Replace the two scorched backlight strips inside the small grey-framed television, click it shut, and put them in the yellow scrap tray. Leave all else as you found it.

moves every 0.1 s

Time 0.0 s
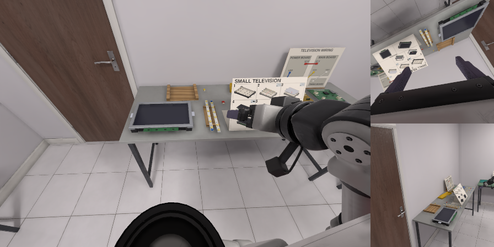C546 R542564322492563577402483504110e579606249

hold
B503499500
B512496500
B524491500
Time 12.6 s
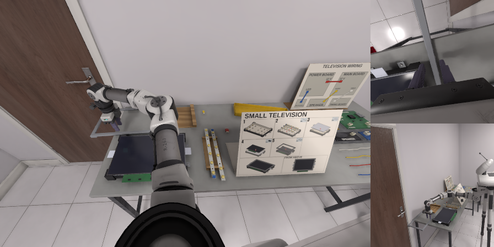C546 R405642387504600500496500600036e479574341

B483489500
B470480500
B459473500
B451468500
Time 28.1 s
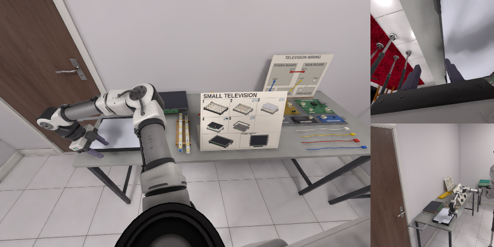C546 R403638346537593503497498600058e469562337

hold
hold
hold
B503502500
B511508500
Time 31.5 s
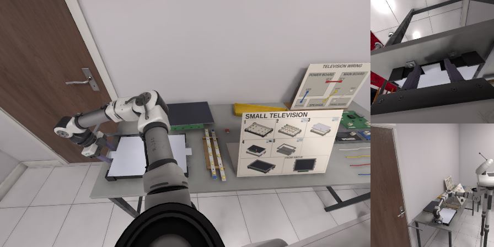C546 R408650347538593501497500600058e471569339

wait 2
R500500500500500500460
R500500501500500500490
R500500500500500500490
R500500500500500500490
hold
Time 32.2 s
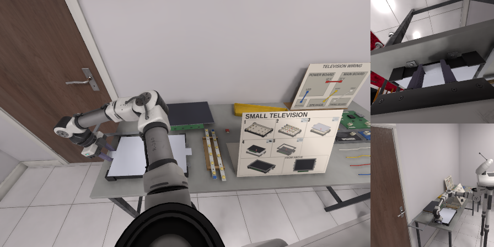C546 R408650346538593501497500600040e471569339

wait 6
R501500499
hold
hold
R500500500
hold
R500497500
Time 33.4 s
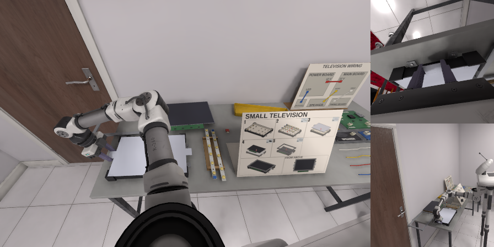C546 R408650346537593501497500600040e471569339

R500491500
R500482500
R500473500
R505471509500499498500
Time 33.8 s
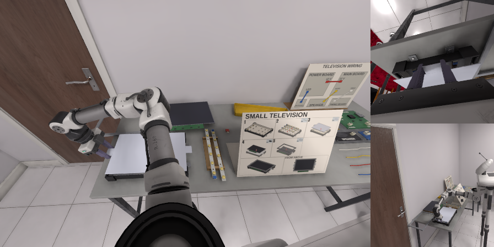C546 R408643346537593501497500600040e473566339

R512477524500498499500e510486500
R521488541500498499500e516490501
R527496552500497499500e516498503
R530499558501497498500e515502503
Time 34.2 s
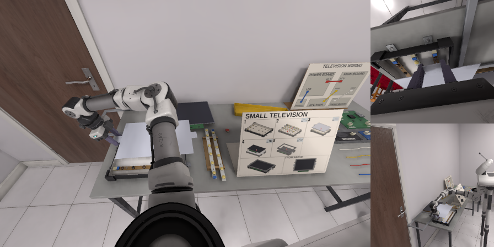C546 R417638363537593502492501600040e479562339

R530500559501497498500e513503502
R530500560501497499500e510505502
R530500560500497499500e508507501
R530500560500497499500e502509501
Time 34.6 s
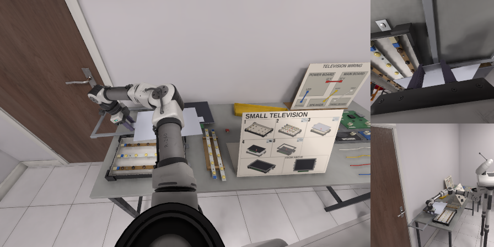C546 R429638387536593504487501599040e484564340

R530500559501497498500e497510500
R527504552501497498500e492512500
R521510542501497498500
R513517527
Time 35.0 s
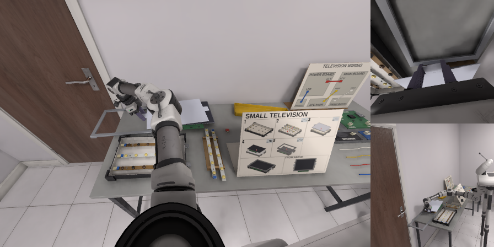C546 R439641406536593506483501598040e482569341

R506524512
R501524503
R499519500
R499511499
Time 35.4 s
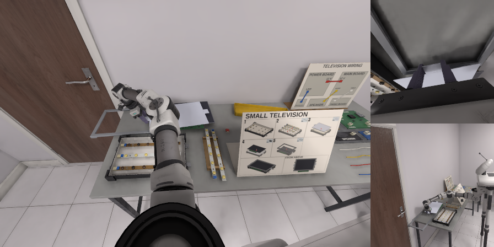C546 R440649408537593506483500599040e480576341

hold
hold
hold
R500500500500500500517
hold
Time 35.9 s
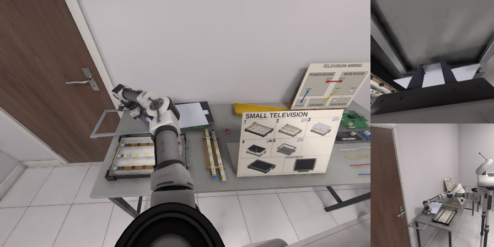C546 R440650408536593506483500599040e480576341

hold
hold
hold
hold
